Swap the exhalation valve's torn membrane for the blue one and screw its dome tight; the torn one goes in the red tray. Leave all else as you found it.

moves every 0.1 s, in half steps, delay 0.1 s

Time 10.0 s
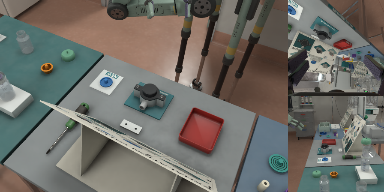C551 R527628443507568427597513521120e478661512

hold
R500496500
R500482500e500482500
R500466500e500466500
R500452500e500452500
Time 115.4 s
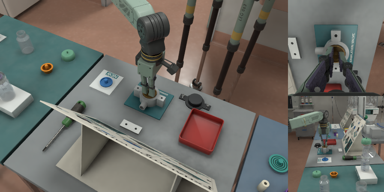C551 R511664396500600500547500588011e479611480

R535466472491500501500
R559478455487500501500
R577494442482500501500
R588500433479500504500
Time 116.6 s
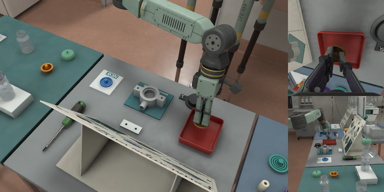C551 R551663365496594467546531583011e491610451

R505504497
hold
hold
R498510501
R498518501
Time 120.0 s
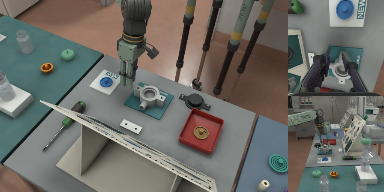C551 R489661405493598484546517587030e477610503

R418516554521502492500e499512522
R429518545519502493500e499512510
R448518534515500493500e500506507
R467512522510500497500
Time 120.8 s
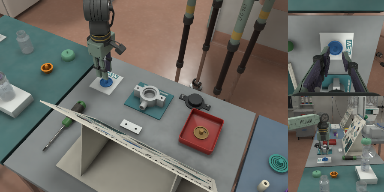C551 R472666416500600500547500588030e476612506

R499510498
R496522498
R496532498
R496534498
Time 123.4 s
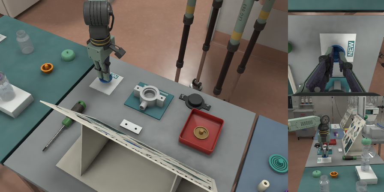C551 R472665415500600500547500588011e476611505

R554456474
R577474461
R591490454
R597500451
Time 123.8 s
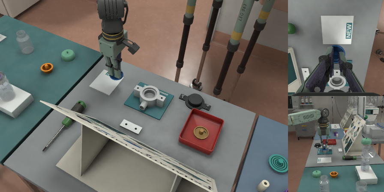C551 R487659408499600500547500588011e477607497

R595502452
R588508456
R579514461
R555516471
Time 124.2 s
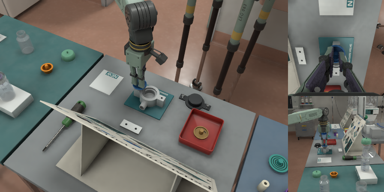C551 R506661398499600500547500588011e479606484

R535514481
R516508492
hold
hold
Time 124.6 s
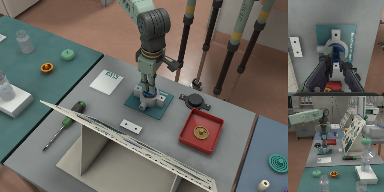C551 R511663396500600500547500588011e479606480

hold
R500508500
R500514500
R500516500
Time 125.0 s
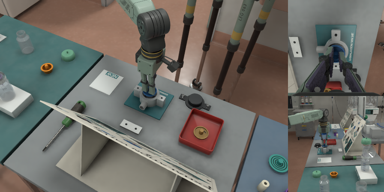C551 R511664396500600500547500588011e479607480

R501514502
R501512502
R500512500
hold
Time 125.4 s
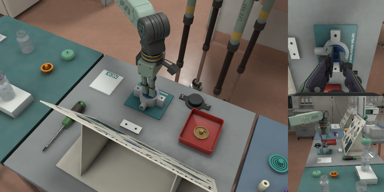C551 R511667396500600500547500588011e479608480

hold
R500502500500500500519
hold
hold
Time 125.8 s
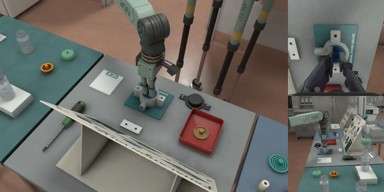C551 R511667396500600500547500588016e479608480

hold
hold
hold
R499498498
R499486498
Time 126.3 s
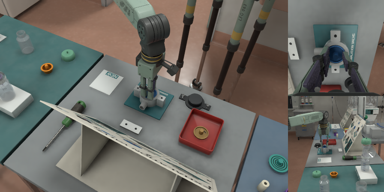C551 R511667396500600500547500588030e479608480

R503472501500500500529
R522464501
R546464498
R577478496e512488465
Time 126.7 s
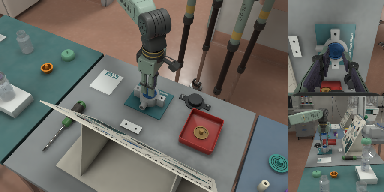C551 R514661396500600500547500588037e480605478

R600492495e514494454
R609500495
R606504494
R596516496
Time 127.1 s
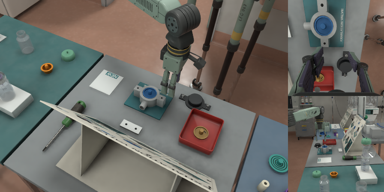C551 R535659395499600500547500588060e484603467

R580526496
R557530498499498498500
R532524499
R514514501
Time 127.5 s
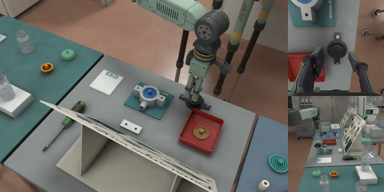C551 R551664394499600500546501589059e488604459

hold
hold
R500500500
R500502500
R499512498500502500500
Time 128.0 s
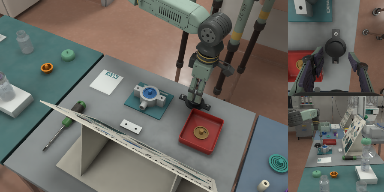C551 R552666394500600499546501589059e488604459

R499522498
R499532498500502500500
R500536500500502500500
R500534500
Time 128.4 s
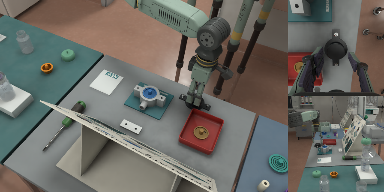C551 R551671394500600500547500588059e488607458

R500528500
R500516500
hold
hold
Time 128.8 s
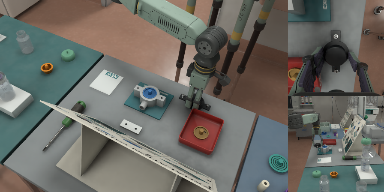C551 R551676394500600500548500588059e487609458

R500500500500500500483
hold
hold
hold
hold
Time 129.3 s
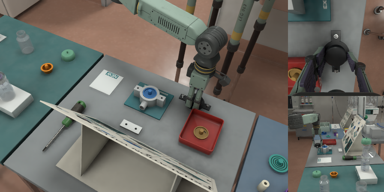C551 R551676394500600500548500588049e487609458

hold
hold
R500498500500500500490
hold
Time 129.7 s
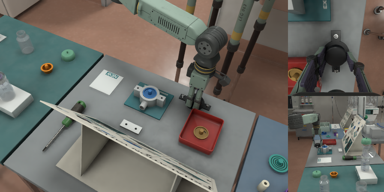C551 R551676394500600500548500588048e487609458

R500500500
hold
hold
hold
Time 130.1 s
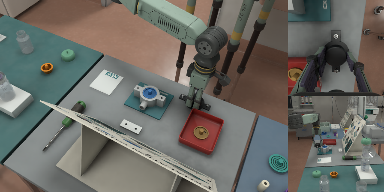C551 R551676394500600500548500588048e487609458

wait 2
R500484500
R500466500
R496446500
R491436501
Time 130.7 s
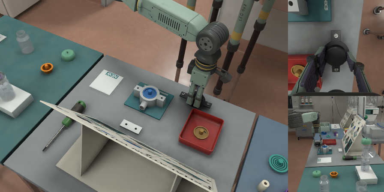C551 R551669394500600500548501588048e488605458

R479434501
R462440502
R434454503
R409470504
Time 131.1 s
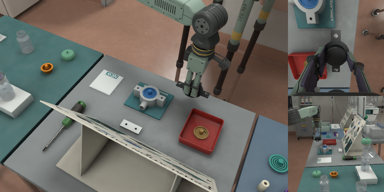C551 R543656394500600499548501588048e486600465

R395486505
R393496504500498500500
R400508505
R413518503
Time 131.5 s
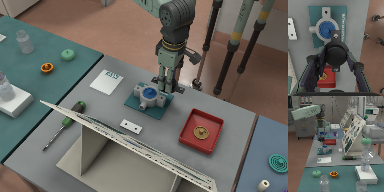C551 R521655395501600500547500588048e481603476

R438522502
R462518502
R482510501
hold
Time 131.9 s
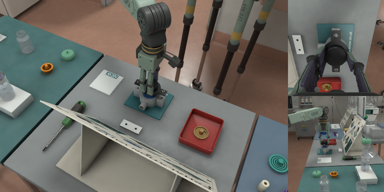C551 R511659396500600500547500588048e479605480

hold
hold
R502510499
R503522501
R503524501
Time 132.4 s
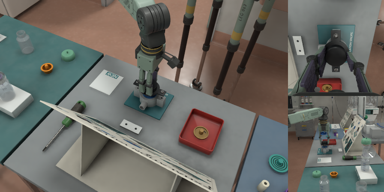C551 R511660396500600500547500588048e479607480

R500518500
R500514500
R500514500
hold
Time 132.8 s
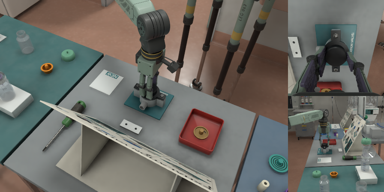C551 R511665396500600500547500588048e479608480

R500504500
hold
hold
R500502500500500500515
R500502500500500500514
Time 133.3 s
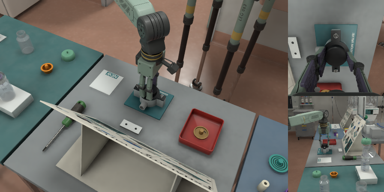C551 R511665396500600500547500588048e479608480

hold
hold
hold
hold
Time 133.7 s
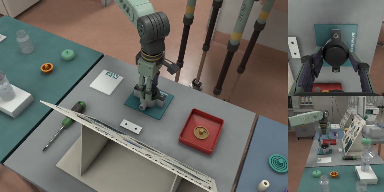C551 R511665396500600500547500588063e479608480

R500492500
R500480500
R497466499500498500500
R493450500498494501500
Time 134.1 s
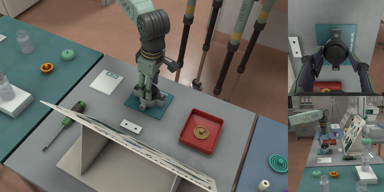C551 R511661396500600500546500589062e479607480

R472454496498478504484
R440470494492452507500
R413490492491432508500
R402500492490424511500
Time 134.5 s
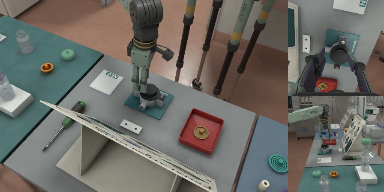C551 R500655395497600495517506598046e479606484

R402504492490422515500
R400506490490420518500
R399506491491420520500
R399504491492420521500
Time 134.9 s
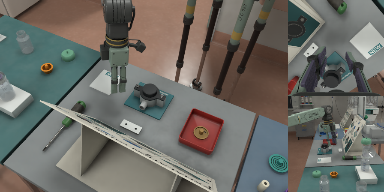C551 R478656393492598485458511590046e477611491

R400506490495422522500
R405510485496428524500
R415518479497440523500
R437524473498460515500
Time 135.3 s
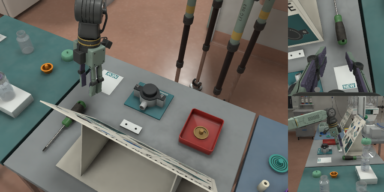C551 R458658390487596476418503557046e476614493

R457528468498478508500
R476524472499492505500
R491516482
R499506491
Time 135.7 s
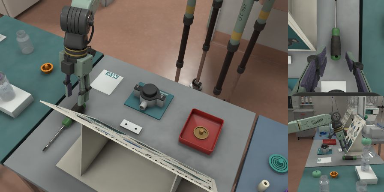C551 R452663384486596474412500548046e477617488

hold
R500500500
hold
R499504498
R497514495
